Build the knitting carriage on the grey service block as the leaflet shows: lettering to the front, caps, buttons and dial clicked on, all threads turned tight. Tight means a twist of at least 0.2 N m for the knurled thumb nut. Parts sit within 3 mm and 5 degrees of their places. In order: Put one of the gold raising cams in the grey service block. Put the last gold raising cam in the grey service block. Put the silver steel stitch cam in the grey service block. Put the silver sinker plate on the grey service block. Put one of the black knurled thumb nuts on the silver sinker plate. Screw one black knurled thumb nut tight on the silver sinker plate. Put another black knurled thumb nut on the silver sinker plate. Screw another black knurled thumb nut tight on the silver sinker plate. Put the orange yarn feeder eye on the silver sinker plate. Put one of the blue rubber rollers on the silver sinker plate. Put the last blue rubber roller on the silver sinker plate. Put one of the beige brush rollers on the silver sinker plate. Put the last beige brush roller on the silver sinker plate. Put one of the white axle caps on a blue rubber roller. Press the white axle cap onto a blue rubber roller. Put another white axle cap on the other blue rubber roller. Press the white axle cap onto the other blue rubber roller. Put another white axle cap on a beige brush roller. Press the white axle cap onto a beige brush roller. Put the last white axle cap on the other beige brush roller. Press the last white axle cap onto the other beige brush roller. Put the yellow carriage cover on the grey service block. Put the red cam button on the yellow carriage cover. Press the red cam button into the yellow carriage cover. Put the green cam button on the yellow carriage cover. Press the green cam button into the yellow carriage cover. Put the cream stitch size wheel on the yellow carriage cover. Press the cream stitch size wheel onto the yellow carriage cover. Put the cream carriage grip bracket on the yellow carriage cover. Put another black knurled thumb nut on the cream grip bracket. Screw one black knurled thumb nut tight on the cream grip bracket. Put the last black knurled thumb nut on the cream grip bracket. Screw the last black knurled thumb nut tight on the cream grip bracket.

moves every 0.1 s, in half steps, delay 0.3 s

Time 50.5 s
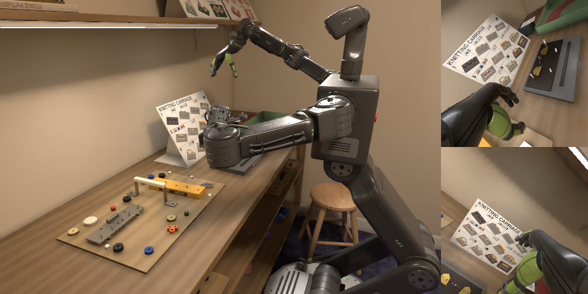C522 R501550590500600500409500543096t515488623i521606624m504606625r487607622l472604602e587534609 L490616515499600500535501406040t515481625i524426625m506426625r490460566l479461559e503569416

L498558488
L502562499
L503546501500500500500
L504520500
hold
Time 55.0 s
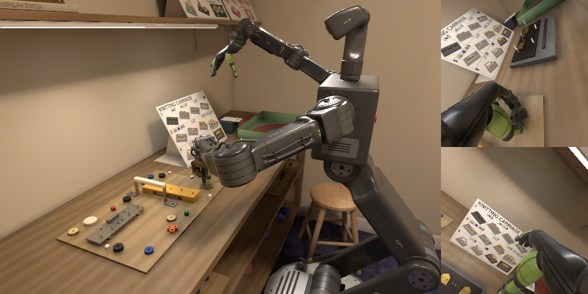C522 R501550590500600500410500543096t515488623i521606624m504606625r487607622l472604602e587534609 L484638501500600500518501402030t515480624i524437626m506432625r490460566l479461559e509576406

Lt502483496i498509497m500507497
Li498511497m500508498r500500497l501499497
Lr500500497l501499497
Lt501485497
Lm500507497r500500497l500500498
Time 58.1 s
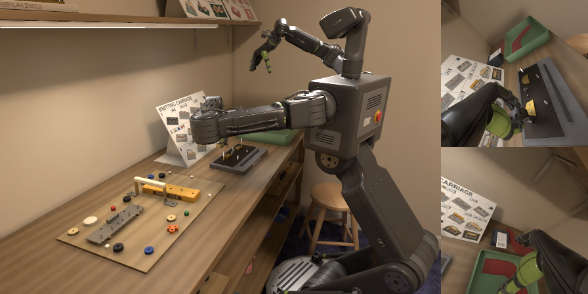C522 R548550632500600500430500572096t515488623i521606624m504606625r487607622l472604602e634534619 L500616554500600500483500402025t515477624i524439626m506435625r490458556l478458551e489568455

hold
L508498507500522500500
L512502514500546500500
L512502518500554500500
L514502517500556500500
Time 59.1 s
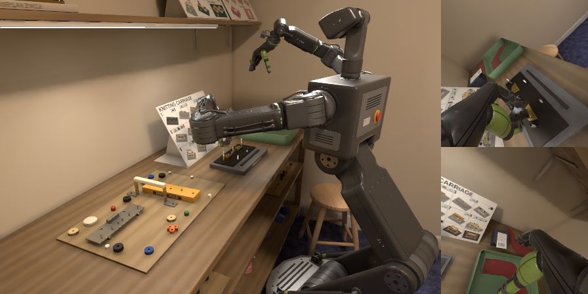C522 R547550631500600500430500571096t515488623i521606624m504606625r487607622l472604602e634534619 L503618558500600500439500421025t515477624i524439626m506435625r490458556l478458551e488572466

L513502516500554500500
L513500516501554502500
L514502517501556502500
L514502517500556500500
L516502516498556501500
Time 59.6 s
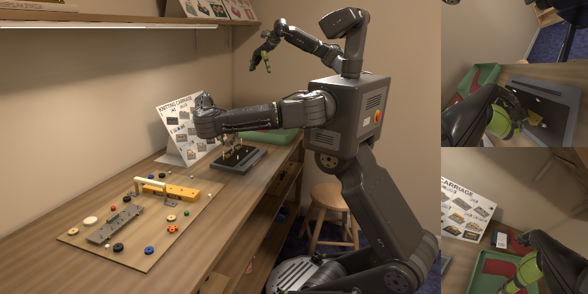C522 R547550631500600500430500571096t515488623i521606624m504606625r487607622l472604602e634534619 L506619563500600500408500462025t515477624i524439626m506435625r490458556l478458551e490573483

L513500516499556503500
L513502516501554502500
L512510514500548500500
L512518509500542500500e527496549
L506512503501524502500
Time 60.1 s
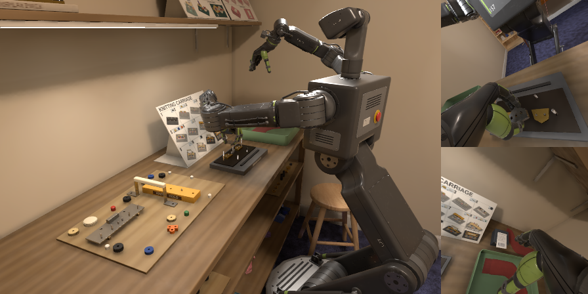C522 R547550631500600500430500571096t515488623i521606624m504606625r487607622l472604602e634534619 L510620568500600500401500514025t515477624i524439626m506435625r490458556l478458551e496573501

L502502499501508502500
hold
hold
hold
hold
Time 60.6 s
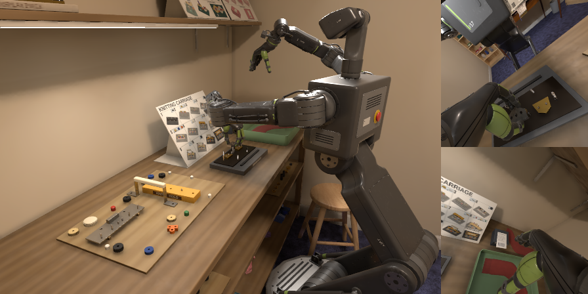C522 R547550632500600500430500571096t515488623i521606624m504606625r487607622l472604602e634534619 L512623570500600501409499542025t515477624i524439626m506435625r490458556l478458551e501572511

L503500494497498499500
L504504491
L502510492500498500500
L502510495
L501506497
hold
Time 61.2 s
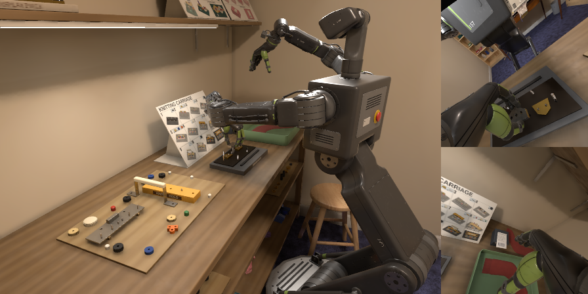C522 R547550631500600500430500571096t515488623i521606624m504606625r487607622l472604602e634534619 L512623569500600500409500542025t515477624i524439626m506435625r490458556l478458551e501573511

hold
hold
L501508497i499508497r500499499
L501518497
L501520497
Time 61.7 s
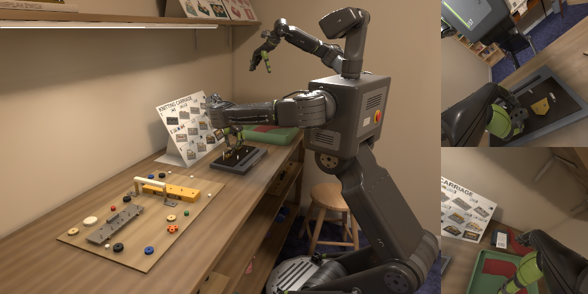C522 R547550631500600500430500571096t515488623i521606624m504606625r487607622l472604602e634534619 L512625569500600500409500541025t515477624i524439626m506435625r490458556l478458551e500574510

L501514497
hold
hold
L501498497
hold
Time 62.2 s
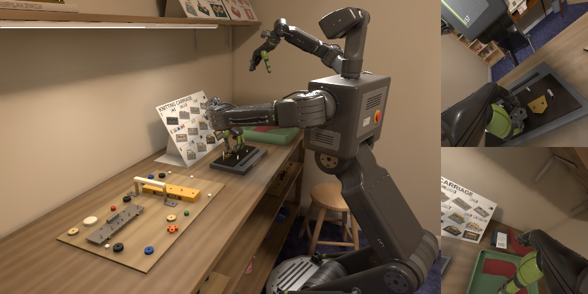C522 R547550631500600500430500571096t515488623i521606624m504606625r487607622l472604602e634534619 L512630569500600500409500541025t515477624i524439626m506435625r490457555l478458551e501576510

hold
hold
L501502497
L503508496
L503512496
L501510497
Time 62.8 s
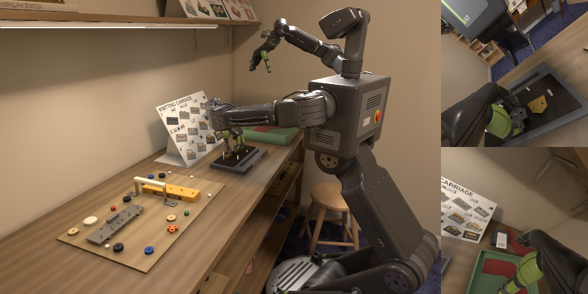C522 R547550631500600500430500571096t515488623i521606624m504606625r487607622l472604602e634534619 L512630569500600500409500541025t515477624i524439626m506435625r490457555l478458551e501576510

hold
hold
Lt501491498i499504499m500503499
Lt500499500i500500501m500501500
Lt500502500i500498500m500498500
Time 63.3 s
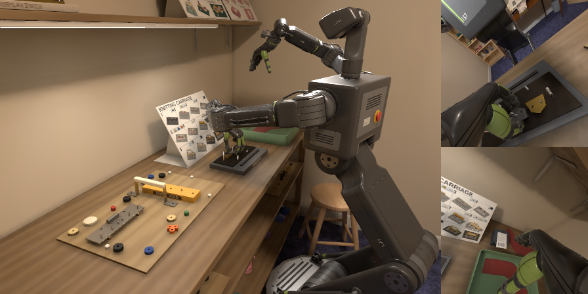C522 R547550631500600500430500571096t515488623i521606624m504606625r487607622l472604602e634534619 L512632569500600500409500541025t515477624i524439626m506435625r490457555l478458551e501578510

Lt500504500i500495500m500496500
Lt500505500i500487499m500492500r500501502l500501501
L502494499t501505500i500485499r500502506l501503503
L502466499t501503500i499486499r500501504l501502505
L502434499t501498500i499496500r500503504
L501420497t500496500i500502501r500501505l500500502e492460502
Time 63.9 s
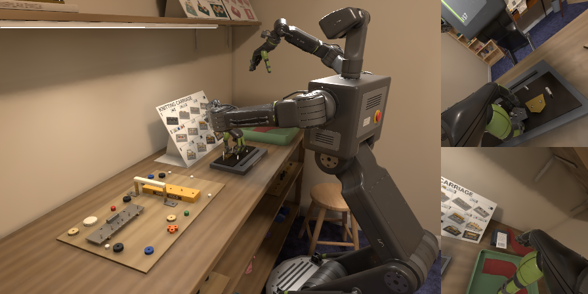C522 R547550631500600500430500571096t515488623i521606624m504606625r487607622l472604602e634534619 L512632569500600500409500541033t514481624i524435625m506431625r490457556l478458551e501578510

L501426497l500500502e494458501
L501452497i500503500m500501500e498478505
L502484499499500498500r500500502l500500502e503494505
Lr500500501l500500502e504498507
hold
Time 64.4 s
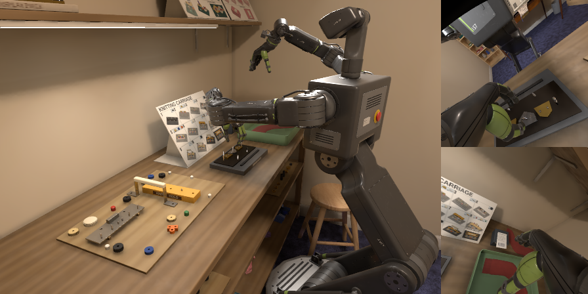C522 R547549631500600500430500571096t515488623i521606624m504606625r487607622l472604602e634534619 L512617569500600500409500541040t515481624i524425626m506426625r490460564l478461556e499570510

L501498497l501500502 B500501501
B499505511
B496511528
B493517544
B492520551
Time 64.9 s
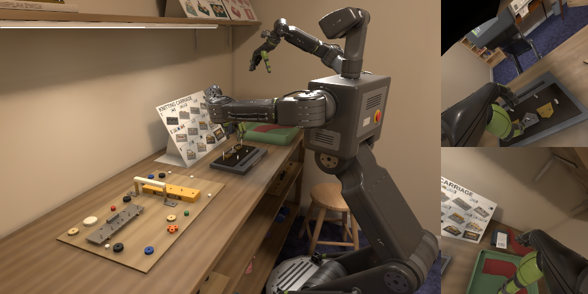C522 R547550631500600500430500571096t515488623i521606624m504606625r487607622l472604602e634534619 L512615569500600500409500541038t515480624i524427625m506427625r490460566l478461559e500569510

B493520548
B495514534
B498506516
hold
hold
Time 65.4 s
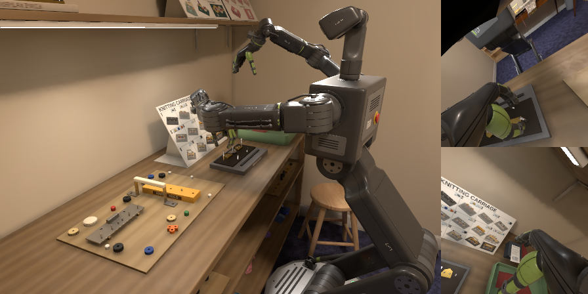C522 R523549610501600500420500560096t515488623i521606624m504606625r487607622l472604602e612534612 L499615544501600500404501527038t515480624i524427625m506427625r490460566l479461560e495569484

hold
hold
hold
hold
hold
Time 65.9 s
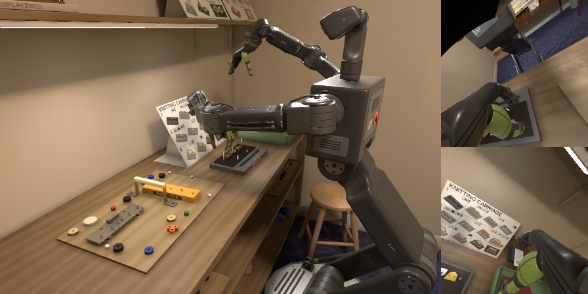C522 R521550609500600499419501558096t515488623i521606624m504606625r487607622l472604602e608534611 L498615541500600499403500524038t515480624i524427625m506427625r490460566l479461560e495569480

hold
L479498471500478500500t500495500i500504500m500505500
L453498441500454500500
L443498426500444500500t500495500i500504500
L444498428500446500500t500496499i500501500m500502499
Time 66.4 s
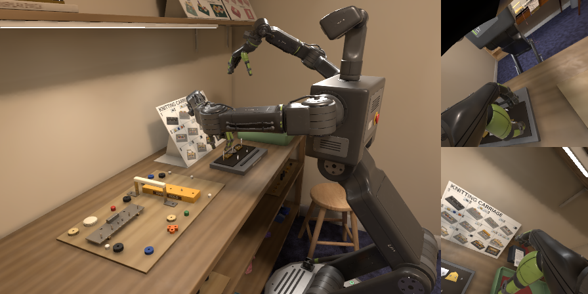C522 R520550608500600500418500558096t515488623i521606624m504606625r487607622l472604602e608534611 L497615540500600500403501524038t515480624i524427625m506427625r490460566l479461560e495569480

L445498430500444500500t500501500i500499500m500501500e490496405
L447498433501444502500t500495499i500502500m500503499l500500499
L447498433501446502500t501491498i500505499m500505499r500500497l500500497
L447498433500448500500t501487497i499507499m500506498
L447498433500446500500t500504501i500499500m500497501r500500501l500500501
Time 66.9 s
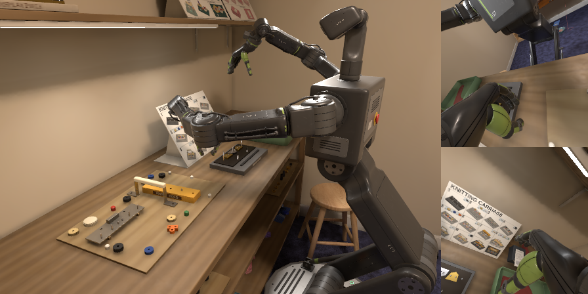C522 R520550607500600500418500558096t515488623i521606624m504606625r487607622l472604602e608534611 L483616523501600500403500476027t515474624i524431625m506432625r490460566l479461560e490570455

L446498432500446500500t499508502r500500502l500500502
L449496432500446500500e517490431
L448498431500446500500r500499501
L446498432499446503500
L447498433499446503500
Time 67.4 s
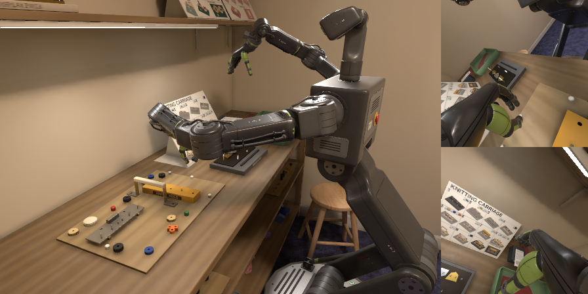C522 R520549607500600500418500558096t515488623i521606624m504606625r487607622l472604602e608534611 L468615505500600500427500432023t515471624i523433625m506434625r490460565l479461559e492570433

L448496435501446502500
L447496433500446500500
L448498435498446501500
L448498435499446503500
L450496434499448503500
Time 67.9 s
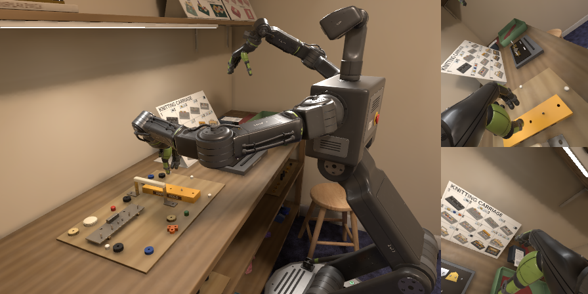C522 R520550607500600500418500558096t515488623i521606624m504606625r487607622l472604602e608534611 L452615487500600500471500404028t515474624i523432625m506432625r490460566l479461559e498568416

L449496432500446500500e518484471
L447496433500446500500e515484478
L448496435499446503500e511492482
L448498435499446503500
L448496435499446503500
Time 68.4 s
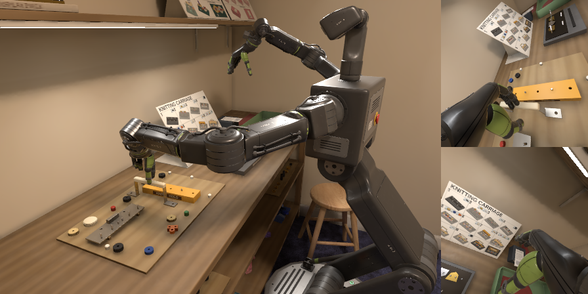C522 R520550607500600500418500558096t515488623i521606624m504606625r487607622l472604602e608534611 L437616469501600500522500402028t515474624i523432625m506432625r490460566l479461559e503566406

L448496435498446501500
L447496433498446501500
L448498435499446503500
L452502438499448503500
L464524451498460501500
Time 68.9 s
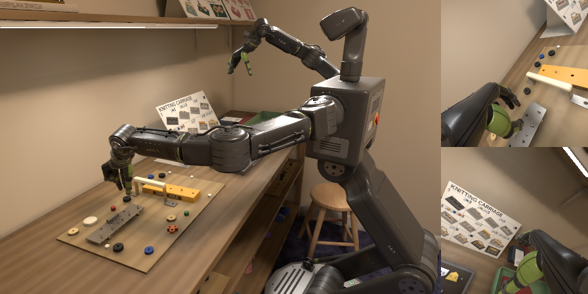C522 R520549607500600500418500558096t515488623i521606624m504606625r487607622l472604602e608534610 L422615451500600500567500426028t515474624i523432625m506432625r490460566l479461559e506564403

L476546470498474501500
L489558485498488501500
L500556496
L503534501
hold
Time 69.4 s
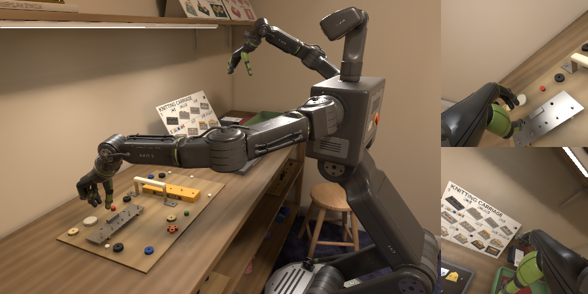C522 R520549607500600500418500558096t515488623i521606624m504606625r487607622l472604602e608534611 L410621437501600500591500459028t515474624i523432625m506432625r490460566l479461559e504566406

hold
hold
hold
hold
hold
L504494503
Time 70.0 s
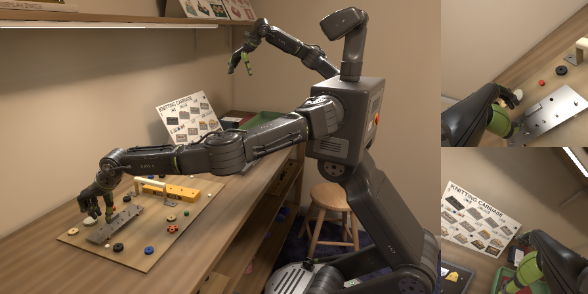C522 R520550607500600500418500558096t515488623i521606624m504606625r487607622l472604602e608534611 L409629436500600500592500460028t515474624i523432625m506432625r490460566l479461559e503569407

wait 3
L520496528503500501500
L534494549505500502500
R504498500 L528494537
L512496514
hold
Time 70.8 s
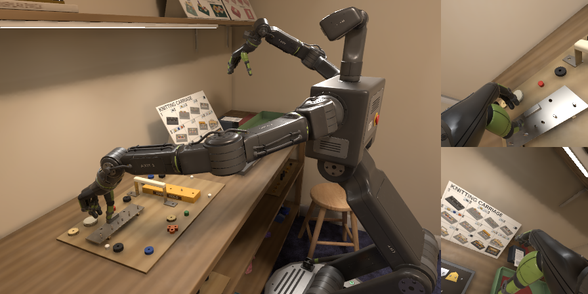C522 R520550607500600500418500558096t515488623i521606624m504606625r487607622l472604602e608534611 L410629438500600500592500460028t515474624i523432625m506432625r490460566l479461559e504568406

hold
hold
L503506498
L503514498499502498500
L502520499
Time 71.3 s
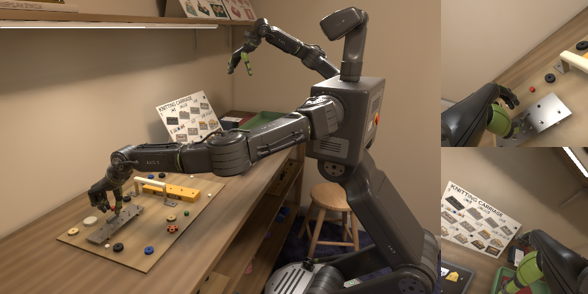C522 R520550607500600500418500558096t515488623i521606624m504606625r487607622l472604602e608534611 L414629443500600502592501460028t515474624i523432625m506432625r490460566l479461559e505568404

L501518502
L503514501
L504510500
hold
L503498501
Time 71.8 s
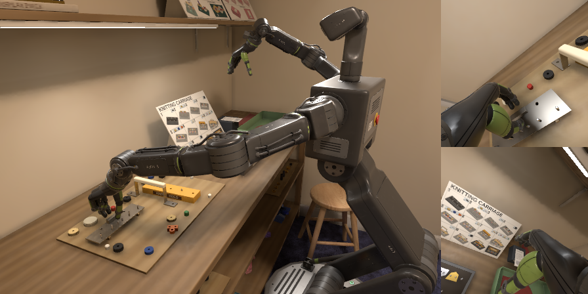C522 R520550607500600500418500558096t515488623i521606624m504606625r487607622l472604602e608534611 L413633443501600502591500459028t515474624i523432625m506432625r490460566l479461559e504569406

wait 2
Lt500494500i500503500m500505500
hold
Li500504500m500505500
Lt500495500i500504501m500505500
Lt500496500m500505500
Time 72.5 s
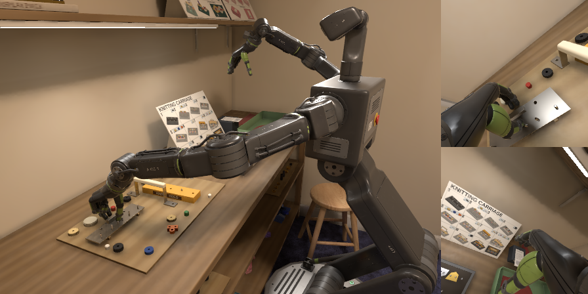C522 R520550607500600500418500558096t515488623i521606624m504606625r487607622l472604602e608534611 L414635443501600501591500459026t515474624i523432625m506433625r490460566l479461559e504570406

Lt500496500i500505500m500505500
Lt500495500i500507500m500505500
Lt500495500m500501500
Lt500500499i500506500
Lt500494498i499503498m500504498
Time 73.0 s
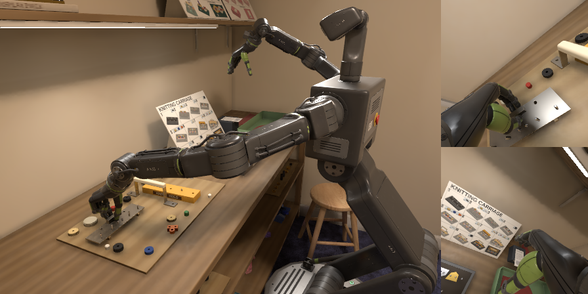C522 R520550607500600500418500558096t515488623i521606624m504606625r487607622l472604602e608534611 L414635443501600501591500459012t515466625i524438626m506441626r490460566l479461559e504570406

Lt501486495i499507497m500508496r500500497l500500498
Lt502477492i498509496m500511495
Lt503476491i498510496l501500497
Lr500500497
Ll501499498
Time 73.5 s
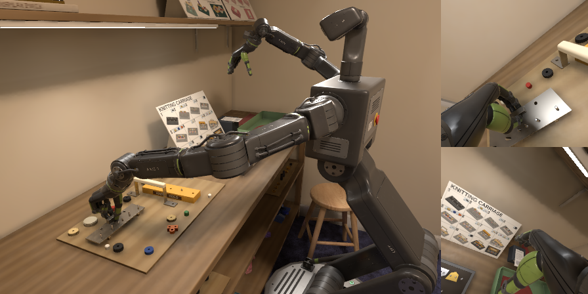C522 R520550607500600500418500558096t515488623i521606624m504606625r487607622l472604602e608534611 L414635443501600501591500459008t515466625i524443625m506443625r490460565l479461559e504570406

Lt502478491r500500497l500500498
Lr500500497l500500498
L501478502e498490501
L501442502m498511495r499499497l500499498e500478496
L505414504
L512406509
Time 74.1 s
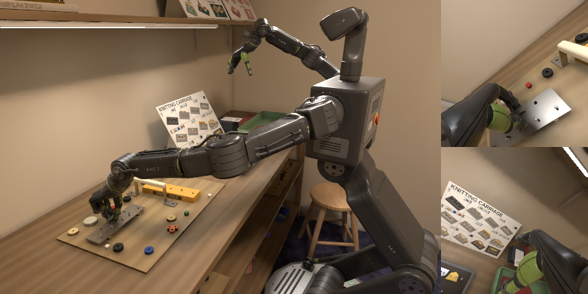C522 R520550607500600500418500558096t515488623i521606624m504606625r487607622l472604602e608534611 L414635443501600501591500459006t515464624i524442625m507442625r491460560l479460554e504570406

L528418530t503479492r500499498l500499498
L553444558
L572470579500502500500
L579484589r500498499
L580494590502502499500
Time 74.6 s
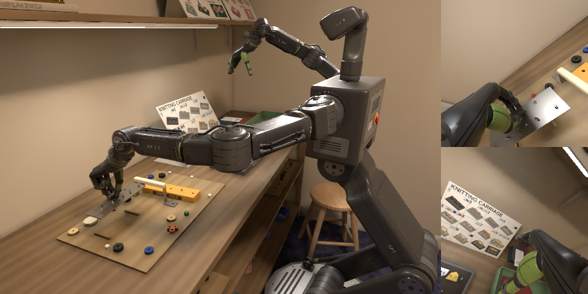C522 R520549607500600500418500558096t515488623i521606624m504606625r487607622l472604602e608534611 L418615448500600501591500459006t515464624i523442625m506443625r490459557l478459552e506564402

L582498589501502497500
L583496591
L583496591500502500500e483496519
L583498591
L582496589501502497500
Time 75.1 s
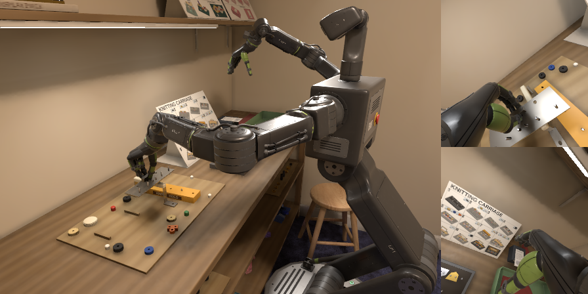C522 R520550607500600500418500558096t515488623i521606624m504606625r487607622l472604602e608534611 L439612471500600501591500458006t515464624i523442625m506443625r490457556l478458551e509563399

L583498591501504497500
L582496589
L582496589
L582496589499502498500e461504577
L583498591e461500586
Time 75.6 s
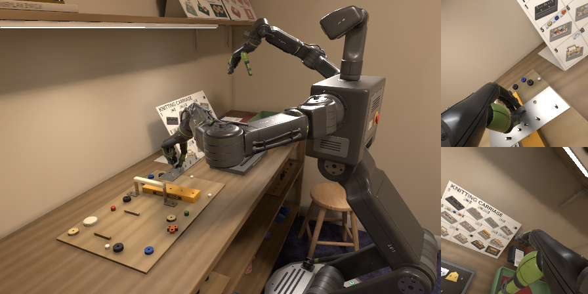C522 R520550607500600500418500558096t515488623i521606624m504606625r487607622l472604602e608534611 L461612495500600501590500456006t515464624i523442625m506443625r490457556l478458551e503564407

L582498589500502500500
L582496589
L584496588499502498500
L582498589e485502616
L581498588500502500500
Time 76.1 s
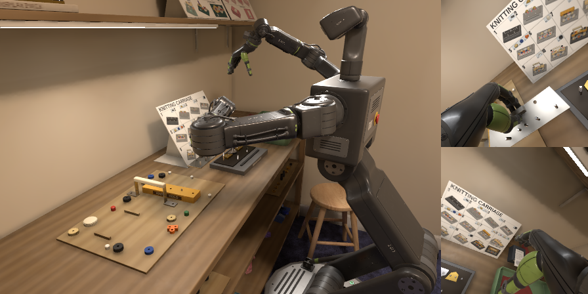C522 R520550607500600500418500558096t515488623i521606624m504606625r487607622l472604602e608534611 L483613520500600501589500455006t515464624i523442625m506443625r490457556l478458551e493566429

L581496588
L582498589500502500500
L581498588500502500500e525502619
L581496588500502500500e535500616
L569508574500502500500e537506596
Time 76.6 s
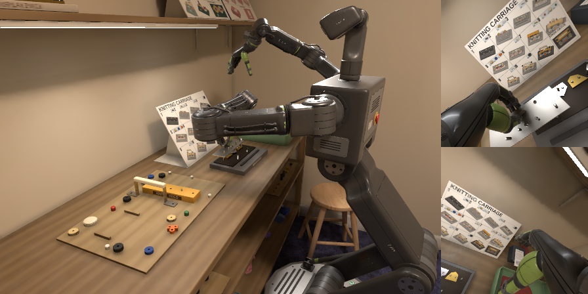C522 R520550607500600500418500558096t515488623i521606624m504606625r487607622l472604602e608534611 L505612544501600500589500454006t515464624i523442625m506443625r490457556l478458551e490568461

L552530551500502500500e532518565
L528548526t501479492e520528532
L511556508e510530510
L501544497
L500518496
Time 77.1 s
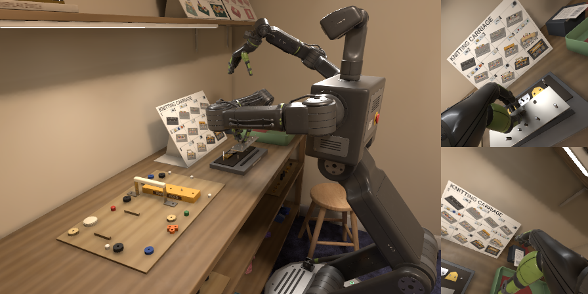C522 R521550608500600500418500558096t515488623i521606624m504606625r487607622l472604602e608534611 L522617563500600499588499453006t515464624i523442625m506443625r490457556l478458551e499570488

hold
hold
L501498497
hold
hold
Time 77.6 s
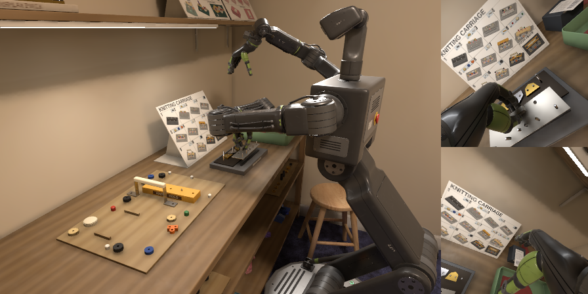C522 R520550608500600500418500558096t515488623i521606624m504606625r487607622l472604602e608534611 L523625564500600500588499453006t515464624i523442625m506443625r490457556l478458551e501574489

L497498495
hold
L500498496
hold
hold
L500500500501502502500
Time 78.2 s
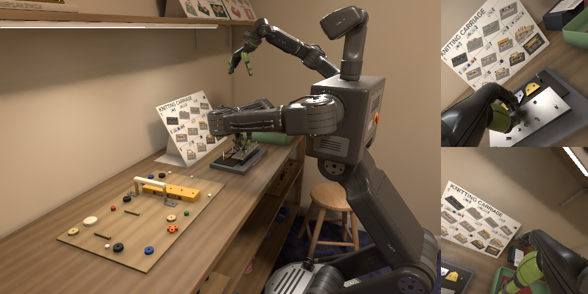C522 R520550608500600500418500558096t515488623i521606624m504606625r487607622l472604602e608534611 L522625564500600500588499453006t515464624i523442625m506443625r490457556l478458551e500575488

L499504503
L501506502501502502500
L501504502
L500506500
L501506497
hold
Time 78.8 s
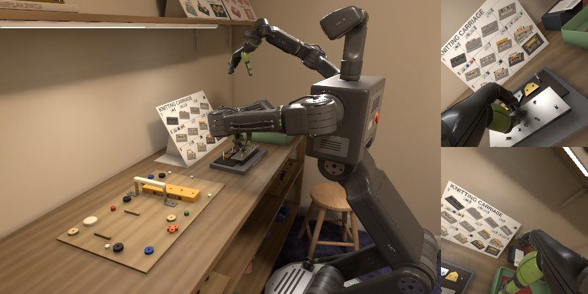C522 R520550608500600500418500558096t515488623i521606624m504606625r487607622l472604602e608534611 L522626564499600500587501452006t515464624i523442625m506443625r490457556l478458551e501575489

L501498497
hold
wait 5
L501502497
L501506497
L501506497
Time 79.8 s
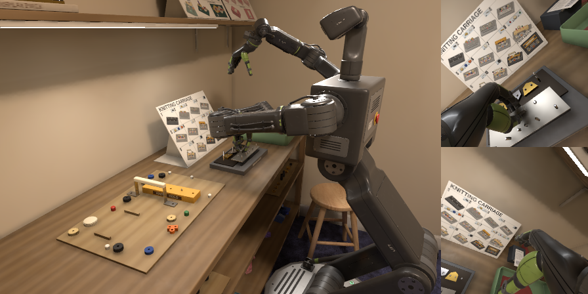C522 R520550608500600500418500558096t515488623i521606624m504606625r487607622l472604602e608534611 L522628565499600500587501451006t515464624i523442625m506443625r490457556l478458551e501576489

hold
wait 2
L501500497
L501504497
L501508497
L501508497
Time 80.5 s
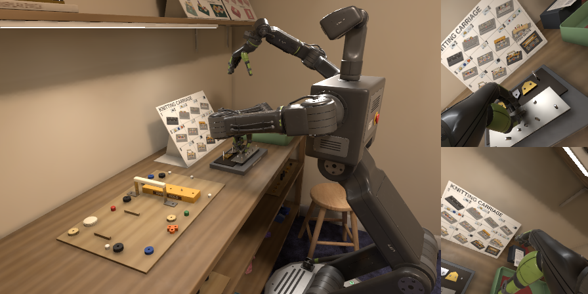C522 R520550608500600500418500558096t515488623i521606624m504606625r487607622l472604602e608534611 L522630565499600500587501451006t515464624i523442625m506443625r490457556l478458551e501577489

hold
hold
Lt501484494i499508497m500508497
Lt500494498i500503499m500503499
Lt500501500i500499500m500499500
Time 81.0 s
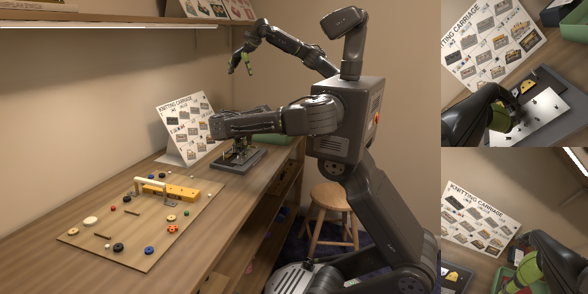C522 R520550608500600500418500558096t515488623i521606624m504606625r487607622l472604602e608534611 L522632564499600500587501451007t515465624i524442625m506442626r490457556l478458551e501578489

Lt500503500i500497500m500497500
Lt500505500i500495500m500495500
Lt500506500i500493500m500493500r500502504l500501504
Li500496500m500495500l500501503
Lt500502500r500502507l501502506
L499494498l500500503
L499474498r500500502l500500503
L501454497r500500502l500500502
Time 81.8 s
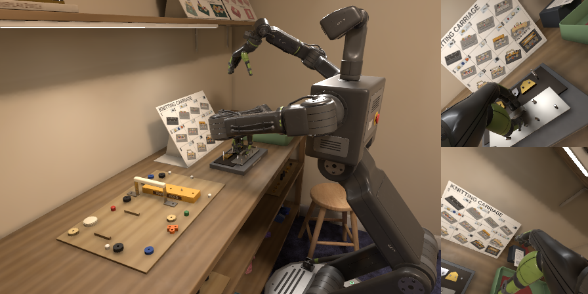C522 R520550608500600500418500558096t515488623i521606624m504606625r487607622l472604602e608534611 L522631565499600500587501451021t515471624i524435626m506435626r490458559l478459554e501578489

L501464497r500500502
hold
L501496497r500500502l501500501
hold
L501494497t500505500i500494500m500495500r500501501
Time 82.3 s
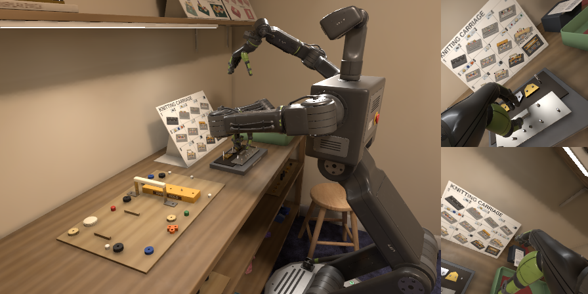C522 R520550608500600500418500558096t515488623i521606624m504606625r487607622l472604602e608534611 L522625565499600500587501451022t515472624i524435626m506435626r490459564l478460558e501575489

L495472496501502502500t500508500i500492500m500492500l500501501
L485450490e489470488
L450460473502506499500e472472449
L415482454502512499500e458482409
L396496441500516500500e461490393
